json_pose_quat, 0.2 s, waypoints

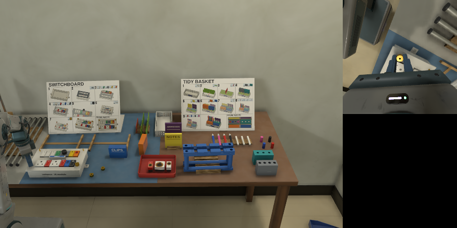R -42 432 74, 0 0 -100, -57 82 0, 17. Base. Camera 727 -670 1064, -6 84 -54, 100 6 -2
{"arm": {"position": [-0.042, 0.432, 0.074], "rotation": [0.000, -0.300, 0.954, 0.000], "gripper": 0.017}, "base": [0.000, 0.000, 0.000]}

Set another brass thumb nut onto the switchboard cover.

{"arm": {"position": [-0.041, 0.432, 0.073], "rotation": [0.004, -0.021, 1.000, 0.002], "gripper": 0.000}, "base": [0.000, 0.000, -0.001]}
